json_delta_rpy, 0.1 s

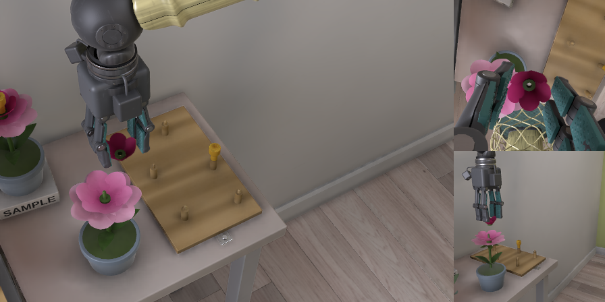R 656 -68 219, 0 0 -100, -33 -95 0, 47. Camera 188 337 951, 36 -52 -77, -77 -64 7

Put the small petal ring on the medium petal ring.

{"arm": {"position": {"x": -1.7, "y": 6.6, "z": 0.9}, "grip": 0.39}}
